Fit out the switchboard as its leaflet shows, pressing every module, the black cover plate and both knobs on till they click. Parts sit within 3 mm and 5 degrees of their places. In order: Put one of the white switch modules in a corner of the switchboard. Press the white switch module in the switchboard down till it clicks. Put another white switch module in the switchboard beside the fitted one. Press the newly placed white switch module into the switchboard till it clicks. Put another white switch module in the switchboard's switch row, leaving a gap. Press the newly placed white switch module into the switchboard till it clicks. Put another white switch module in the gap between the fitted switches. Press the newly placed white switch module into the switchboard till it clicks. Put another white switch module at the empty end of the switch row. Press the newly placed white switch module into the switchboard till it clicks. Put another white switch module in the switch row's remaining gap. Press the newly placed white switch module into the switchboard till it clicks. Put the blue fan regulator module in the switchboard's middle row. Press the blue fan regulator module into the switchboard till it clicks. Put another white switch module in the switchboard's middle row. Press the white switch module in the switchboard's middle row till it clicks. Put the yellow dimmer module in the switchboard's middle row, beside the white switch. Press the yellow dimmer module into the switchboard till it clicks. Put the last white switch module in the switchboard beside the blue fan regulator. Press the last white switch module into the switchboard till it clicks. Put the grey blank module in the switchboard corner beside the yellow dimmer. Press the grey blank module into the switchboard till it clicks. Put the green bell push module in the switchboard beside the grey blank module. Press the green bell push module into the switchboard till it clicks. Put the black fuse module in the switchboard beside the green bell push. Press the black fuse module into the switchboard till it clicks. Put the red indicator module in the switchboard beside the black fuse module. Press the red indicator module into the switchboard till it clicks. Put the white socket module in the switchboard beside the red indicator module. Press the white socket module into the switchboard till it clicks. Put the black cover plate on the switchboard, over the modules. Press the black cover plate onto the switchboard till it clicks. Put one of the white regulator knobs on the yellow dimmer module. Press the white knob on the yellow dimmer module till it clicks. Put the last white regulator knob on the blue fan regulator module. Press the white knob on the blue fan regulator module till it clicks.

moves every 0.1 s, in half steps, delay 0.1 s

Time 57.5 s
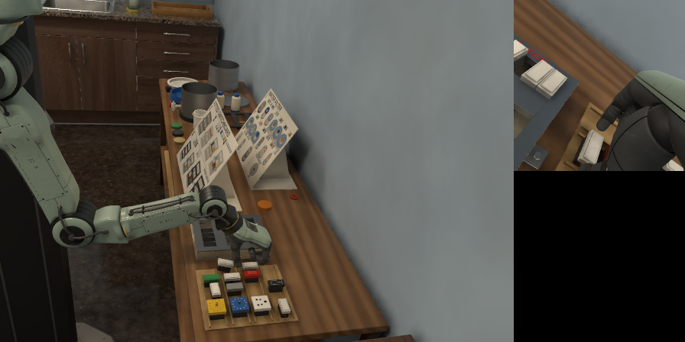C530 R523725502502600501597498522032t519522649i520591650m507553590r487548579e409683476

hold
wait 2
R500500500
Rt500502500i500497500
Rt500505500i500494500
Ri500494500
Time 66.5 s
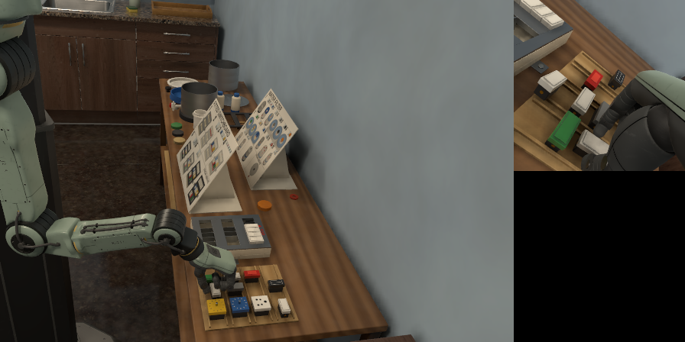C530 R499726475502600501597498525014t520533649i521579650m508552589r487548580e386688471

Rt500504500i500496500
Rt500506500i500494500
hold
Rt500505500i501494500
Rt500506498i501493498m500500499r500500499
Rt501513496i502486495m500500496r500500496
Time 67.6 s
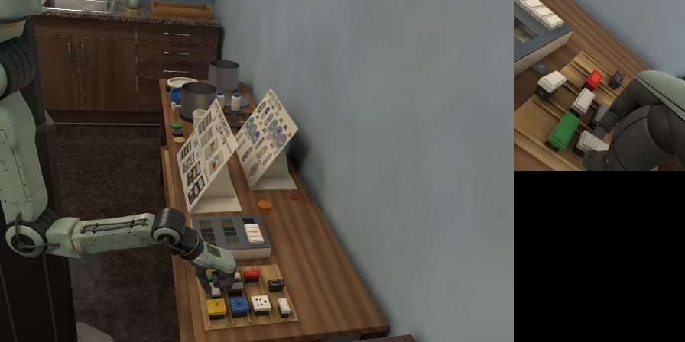C530 R499725475503600501597497525006t519538648i521573650m508553584r487548575e386688471

R504436515500480500500m500500496r500501497
R510450532500472502500
R515462551500466502500m500500497r500501497
R519474565500462500500m500501497r500501497
R521484571500462500500
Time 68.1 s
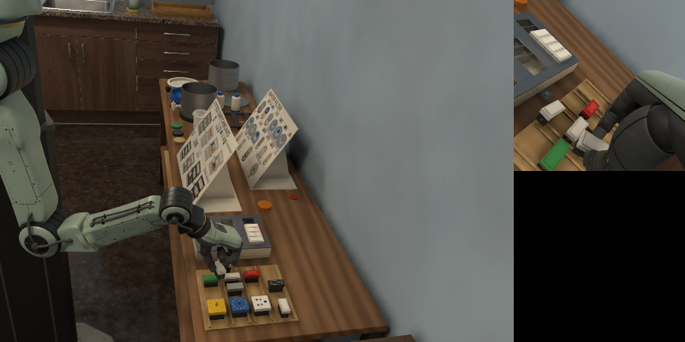C530 R501710482502600501590498544006t519538649i521573650m508553579r487549571e395687470

R518490573502462500500
R518496573502462500500t503519494m500500499r500502499
R521500571500464500500
R520500573500464500500
R520500573502462500500
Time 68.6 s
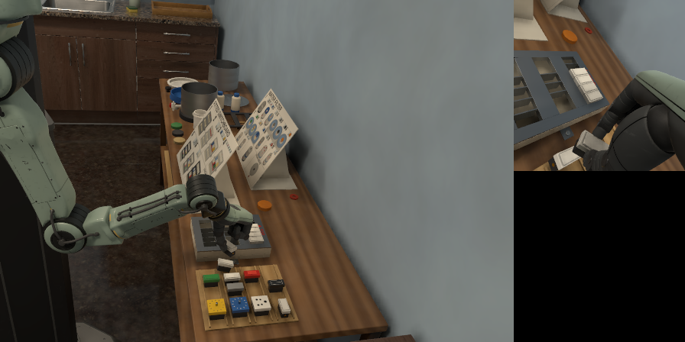C530 R506708502502600501569498573007t519538648i521573650m508554576r487552568e408684473

R520500573502462500500
R521498571502464500500
R520498573502464500500
R518500573502462500500
R519500571500462500500
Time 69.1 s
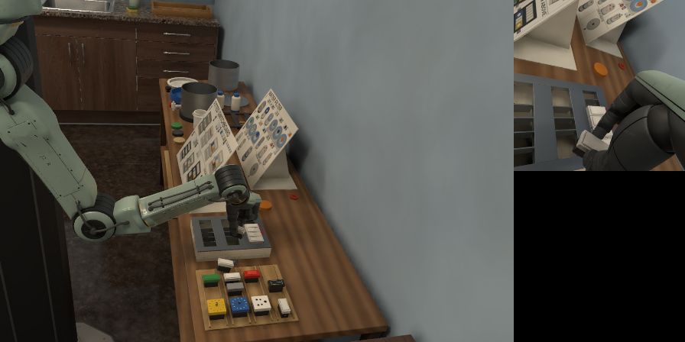C530 R512707522501600502538498592007t520538648i521573650m508554576r487552567e423678479

R521500571500464500500
R520500573502464500500
R519502571502464500500
R519506569500464500500
R518512563502466498500
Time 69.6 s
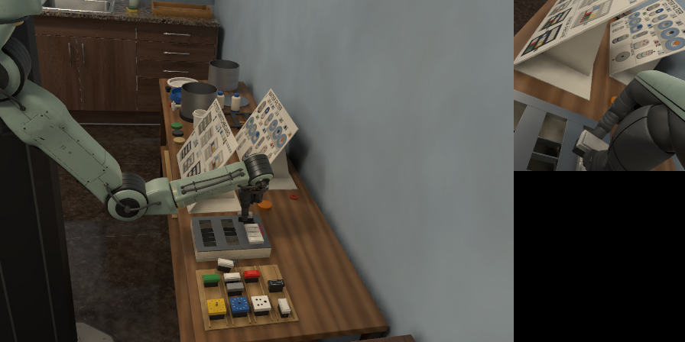C530 R517708542500600502503498600007t520538648i521573650m508554576r487552567e440666488

R515518552502470498500
R511522536500478498500
R506518519500488500500
R501510504
R498504498502500498500
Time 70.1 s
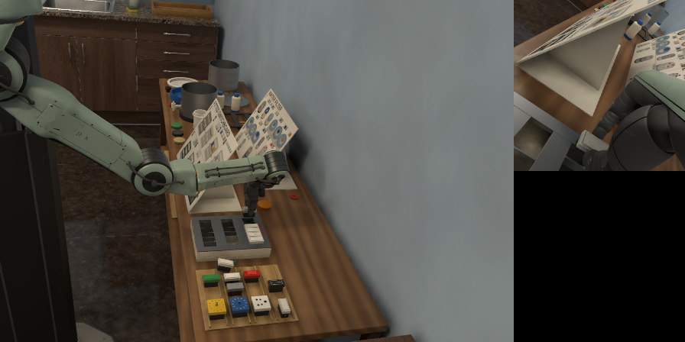C530 R521713555499600502478498598007t520538648i521573650m508554576r487552567e452653497

hold
hold
hold
R500506500500502500500
R500512500500506500500
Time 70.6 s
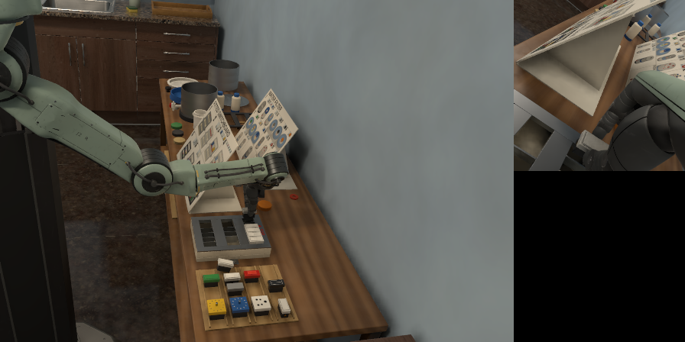C530 R521714555500600503478497598007t520538648i521573650m508554576r487552567e451654497

R500518498
R500524498
R500526500
R500526500
R500518500
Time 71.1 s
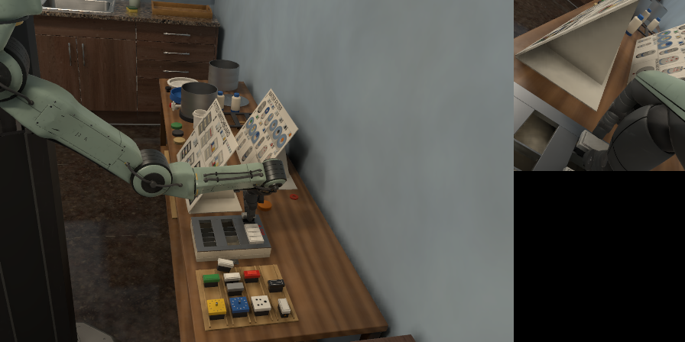C530 R521719555500600503481497598007t520538648i521573650m508554576r487552567e451654496

hold
R498506500
hold
Rt502514496i502486496
R498504500t501505499i501495499
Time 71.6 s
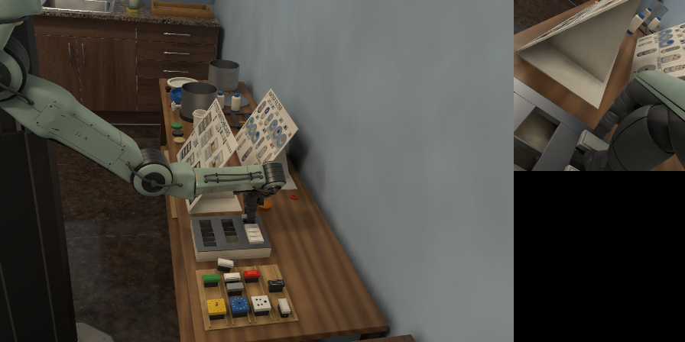C530 R521720555500600503481497598007t520538648i521574650m508554576r487552567e451654497

R498502500t500499500i500501500
R498500500
R500498500t500499500i500501500
R500498500
R500494500t500497500i499503500
R500478500t500493499i499507499m500499503r500498503
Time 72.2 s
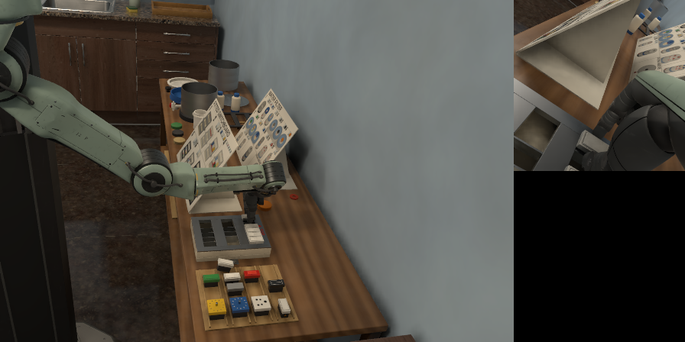C530 R521720555500600503481497598010t519536649i521576651m508554576r487552567e451654497

R501462496498500500500t500490500i498510499m500500505r500497507
R507470475488500498500t500489500i499511500m500497507r500497508
R514488453480500497500t500490500i499511500m500499508r500498508
R513502461486500498500i500507500m500500507
R507510481494500499500m500501506r500500503
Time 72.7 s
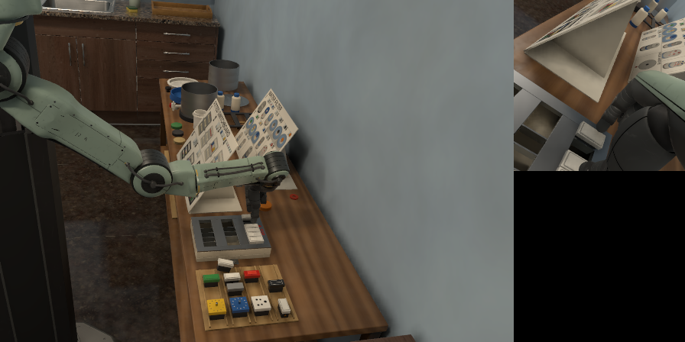C530 R523714548501600494481507598030t519522648i519590650m508551585r487548577e451654496

R503518494r500500502
R500520498
R498526498
R498530498
R498528498
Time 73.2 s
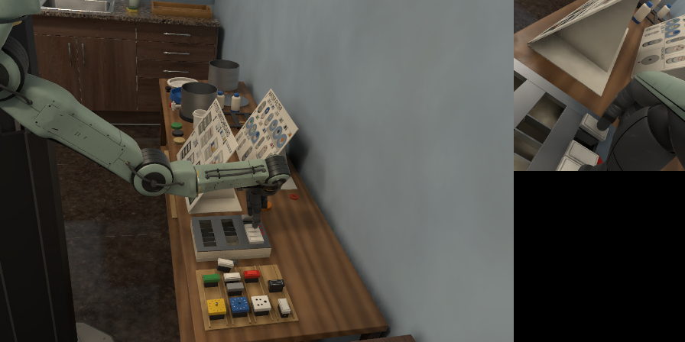C530 R524717547502600493481507598033t519520648i520591649m508552589r487548580e452653495

Ri499502501
hold
hold
R499502496494504499500t500499500i499505501
R499484492494508499500
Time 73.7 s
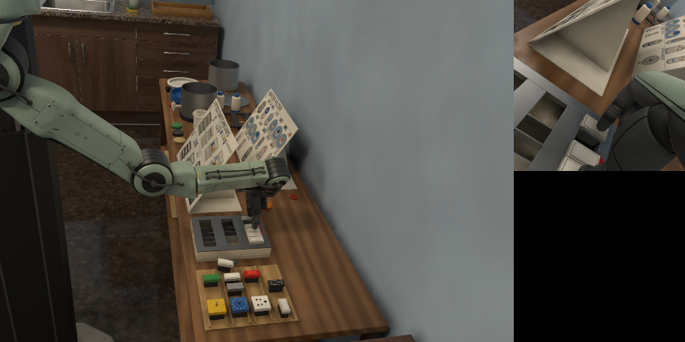C530 R523717547501600494481506598033t519520648i519591650m508552589r487548580e452653495

R496478485494520499500
R489478474494530499500i501500500
R484488466496536499500i500498500
R487492464496538499500i500498500
R489498464496538501500
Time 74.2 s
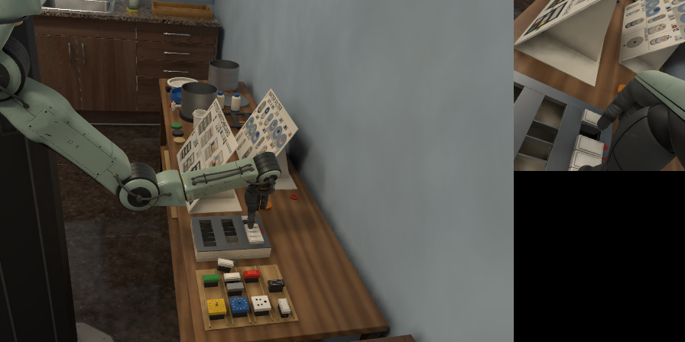C530 R521713540500599490506510599035t519519648i519594650m508552589r487548580e444662491

R489498464496536501500
R487498462496536501500
R485498462496538501500
R487500462496538501500
R489500464496536501500
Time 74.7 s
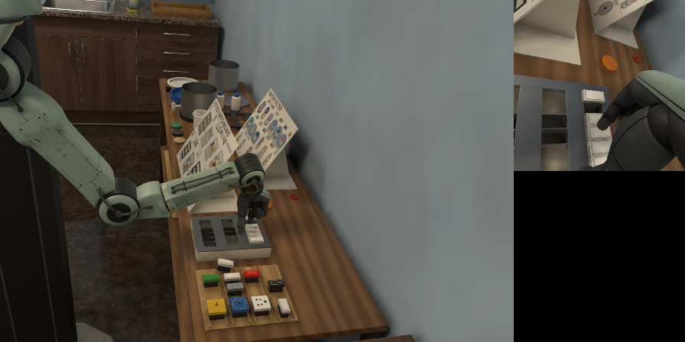C530 R517712529494599487541514590035t519519648i519593650m508552589r487548580e433671486

R489500464496536501500
R487500464496536501500
R487500462497538504500
R487502462497538504500
R489502462496536501500
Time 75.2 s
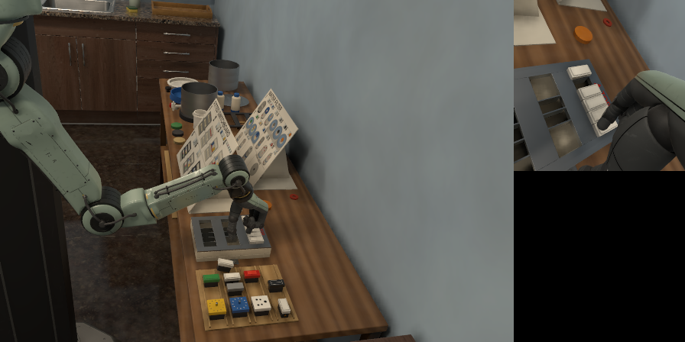C530 R514712519487598488570517569035t519519648i519593650m508552589r487548580e425677483

R489502462496536503500
R487502462497536504500
R487502462497536504500
R489504462497536504500
R489506464497536504500
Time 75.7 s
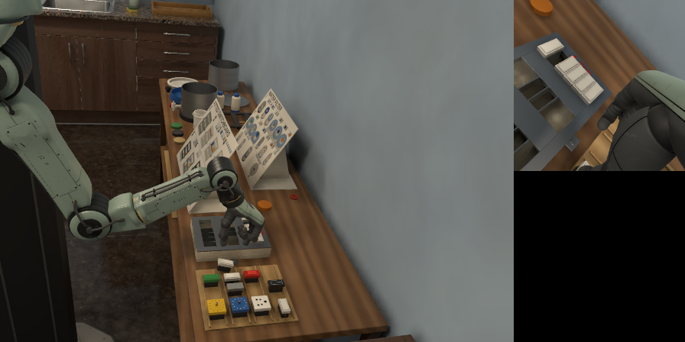C530 R510713509481598492589521540035t519519648i519593650m508552589r487548580e418680480

R488510466497536504500
R490512468497532504500
R494512481498520502500
R497512494500510500500
R498510500
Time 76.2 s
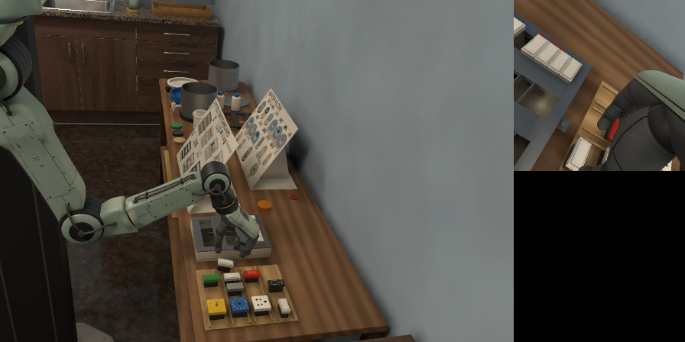C530 R508716501476597497596524514035t519519648i519593650m508552589r487548580e414682479

R500504500
hold
hold
R494504499501498492500
R490508499502496482500
R486510496503494478500
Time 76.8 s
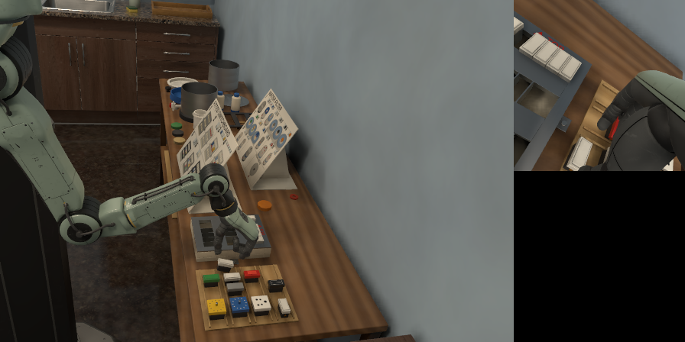C530 R508717501479598497597522514035t519519648i519593650m508552589r487548580e411683478

R488512496503494480500
R492524497502498488500
R498532500
R498530500500500498500
R498524500
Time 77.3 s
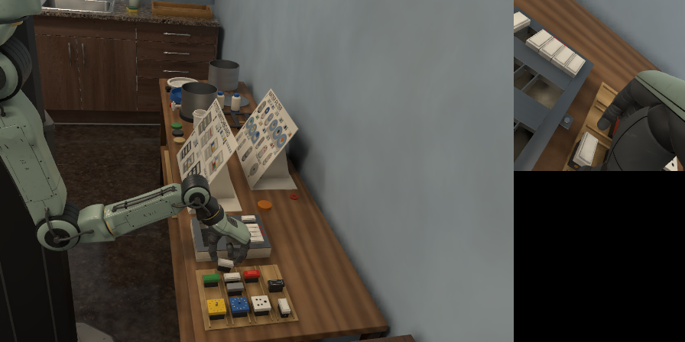C530 R506723501492600498598508517035t519519648i519593650m508552589r487548580e400686476

R498516500
R500510500
R500506500
hold
hold
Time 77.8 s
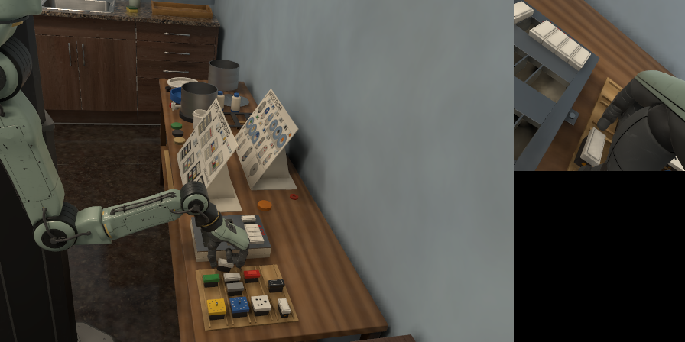C530 R506727501493600498598507518035t519519648i519593650m508552589r487548580e398686475

hold
Rt500503501i500495500
Rt500505501i500494500
Rt500504500i500494499
Rt500505500i501493500
Rt500505500i501494500
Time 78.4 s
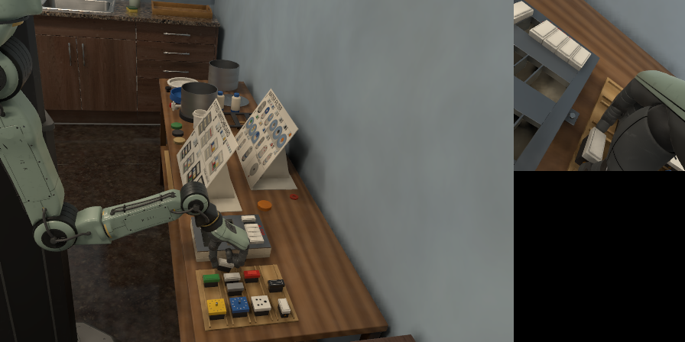C530 R506727501493600498598507518028t519523649i519587650m508552589r487548580e398686475

hold
Rt500504499i500496499
Rt501511497i501489497m500500497r500501497
Rt501518496i502482495m500500496r500500496
Rt502518496i503482495
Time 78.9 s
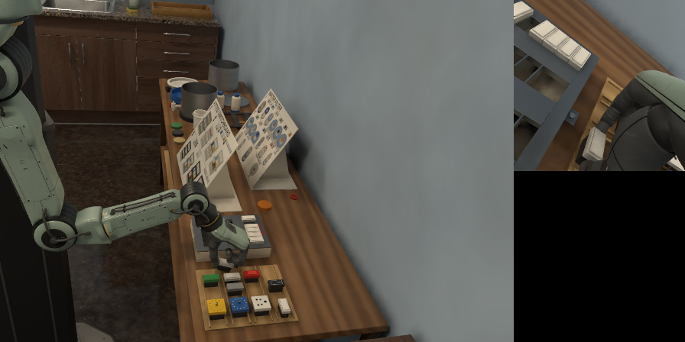C530 R506727501493600498598507518024t520526648i520584650m508552588r487549578e398686475

R500482500t502519496i503481495m500500496r500500497
R500452500i503482496m500500496r500500497
R500434502m500500496r500500497
R503434508502500500500m500500496r500501497
R510444528504500499500m500500496r500501497
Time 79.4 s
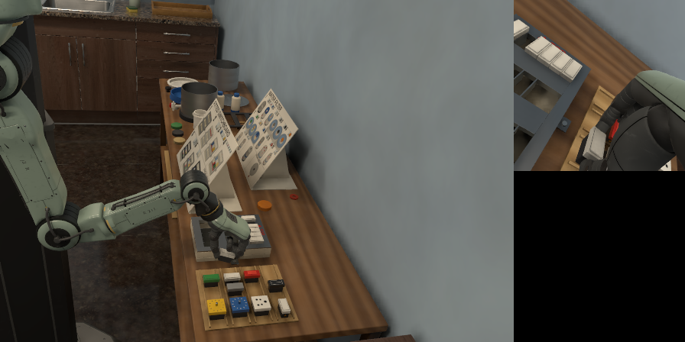C530 R506716501493600499598507518023t520527648i520584650m508552582r487548573e400686476

R519458551506498499500
R526472574508498499500m500501497r500501497
R530484589510498497500
R532494595511498495500
R533498597511498495500m500501499r500501498
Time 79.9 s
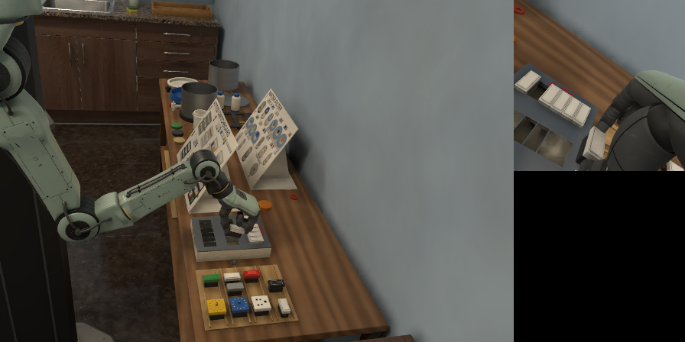C530 R512708520495600506598504519023t520527648i520584650m508553577r487550569e409683481

R533502597511498495500
R534506595511498495500
R529514585511498495500
R521522565508498497500
R513524540506500497500
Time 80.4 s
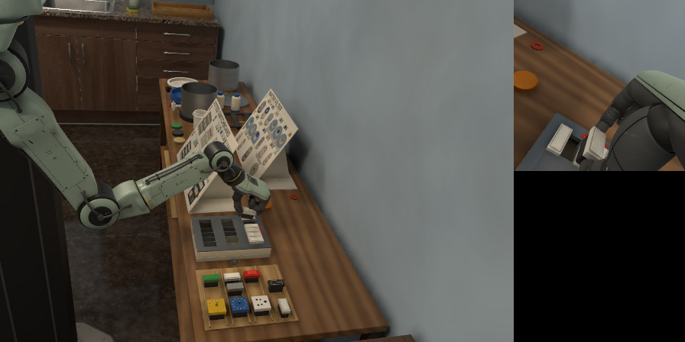C530 R521710545498599514598499521023t520527648i520584650m508554576r487551567e418678490

R506522515504500497500
R502514502
hold
hold
R493498495500500498500
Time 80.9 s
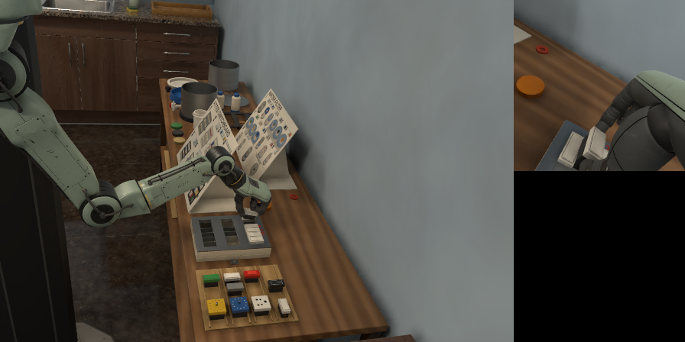C530 R522714549499599516598498521023t520527648i520584650m508554576r487551567e419678492

R482496487499500494500
R453496472494500485500
R427496456491500477500
R414500450490500472500
R416504450489500474500
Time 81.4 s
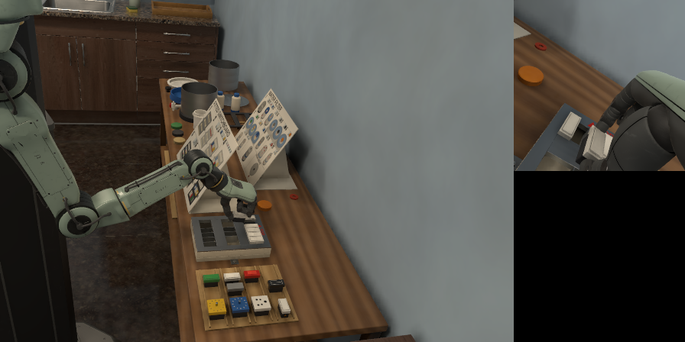C530 R511713541513599511597485522023t520527648i520584650m508554576r487551567e406683486

R433514459491500479500
R455520472492500485500
R476520487495500491500
R491516495
R498514498
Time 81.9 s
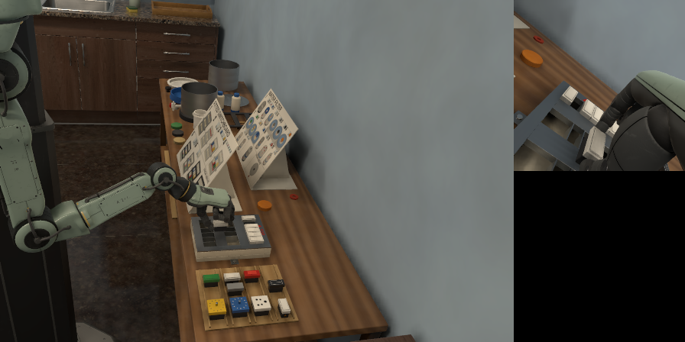C530 R498716533528596505593472523023t520527648i520584650m508554576r487551567e384688474

R500512500
R500510500
hold
R500502500
Rt503518496r500501500
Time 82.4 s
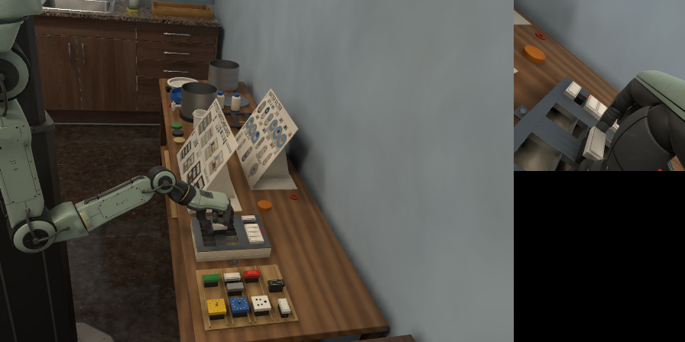C530 R498719533528596505593472523023t520527648i520584650m508554576r487551567e383688474

hold
hold
Rt501509499i501491498
Rt499500500i500499500r500499500
Rt499499500i500501500
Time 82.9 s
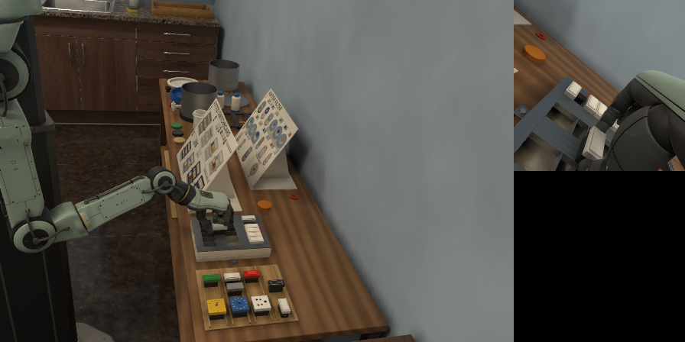C530 R498719533528596505593472523024t521526648i520584650m508554576r487552567e383688474

hold
Rt499500500i500501500
Rt500499500
Rt500495500i500505500m500500501r500500501
Rt500492500i500509500m500499506r500498506
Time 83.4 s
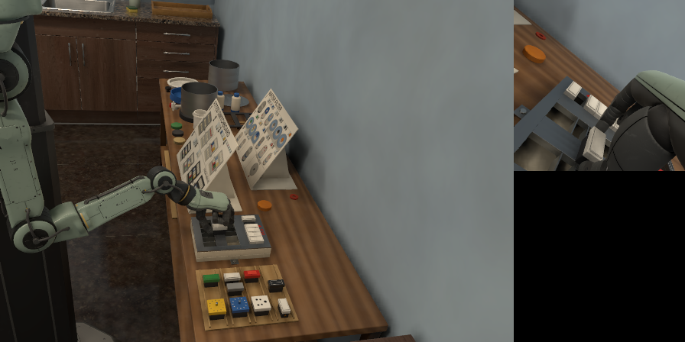C530 R498719533528596505593472523027t520524648i520586650m508554576r487551567e383688474

Rt500494500i500508500m500498509r500497508
Rt500497500i500504500m500498509r500497508
Rm499500507r500499506
Ri499500500m499500505r500500504
Rr500501503
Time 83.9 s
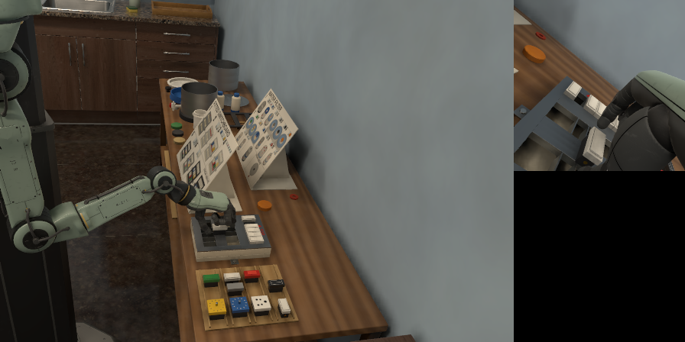C530 R498719533528596505593472523037t520517648i520594650m508552587r487548577e383688474

hold
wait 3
R498500500
R498496500499500504500
R502492500496502514500
R504490503495502520500
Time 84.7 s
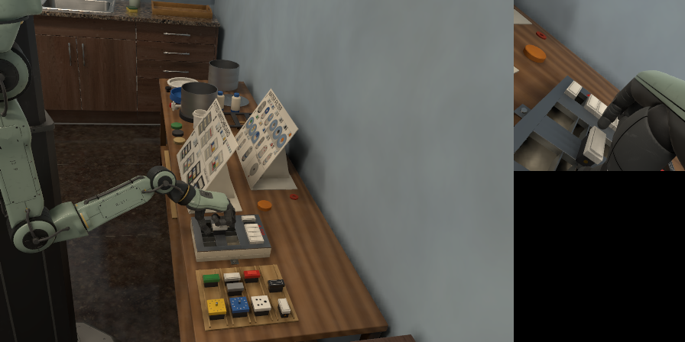C530 R498719533527596505594473523037t520517648i519595650m507552589r487549579e383688474

R503490504497502522500
R504488503497502524500
R504488503497500524500
R504492503498500518500
hold
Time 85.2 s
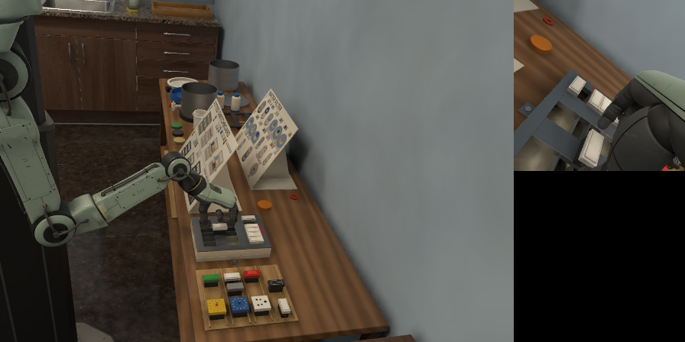C530 R498716534506600501597493522037t520517648i519595650m507552589r487549579e395686480

hold
hold
R498504500t499502500i500498500
R498510500500502502500t500501500
Rt500506500i501494500m500500499r500500499
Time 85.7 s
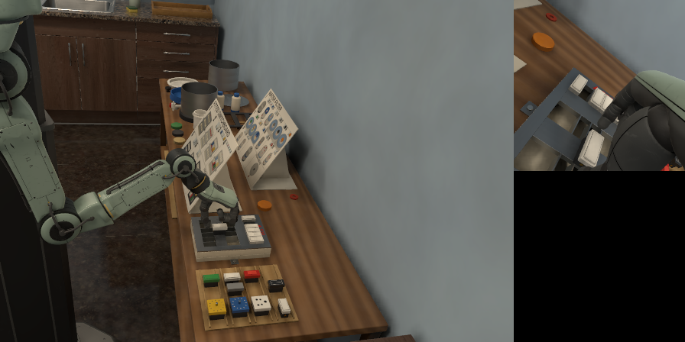C530 R498716534503600501598497522037t520518648i519594650m507552589r487549579e396686481

R500502500t500501500i500498500m500501500r500500501
Rt500502500i500497500r500500501
Ri499500500r500500501
Ri500498500
Rt500504500i500495500
Ri500494500
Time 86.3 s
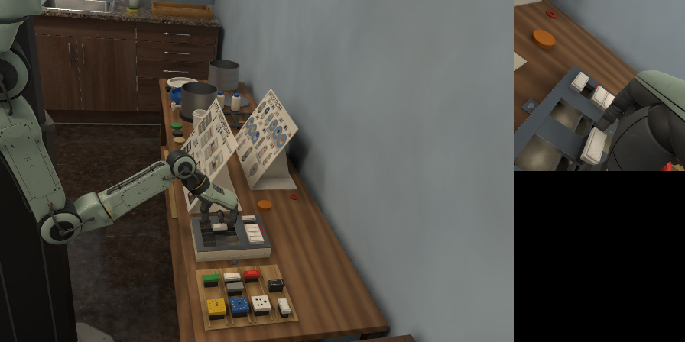C530 R498717534502600500598498521032t519521648i520590650m508553589r487549580e397686482

Rt500504500i500494500
Rt500504500i500494500
Rt500499500i500498499
Rt501507499i501492498m500500499r500500498
Rt501514497i502485496m500500496r500500496
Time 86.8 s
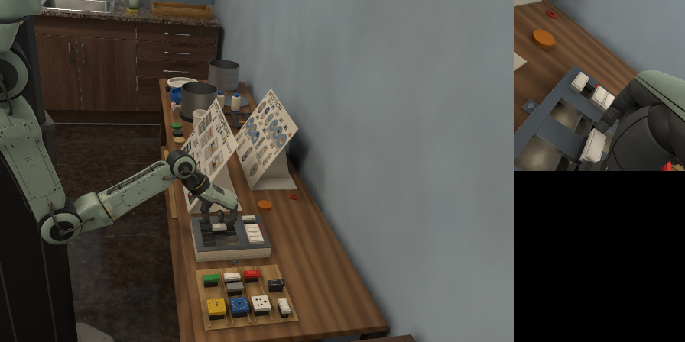C530 R498717534502600500598498521027t519523649i520585650m508553589r487549580e396686481

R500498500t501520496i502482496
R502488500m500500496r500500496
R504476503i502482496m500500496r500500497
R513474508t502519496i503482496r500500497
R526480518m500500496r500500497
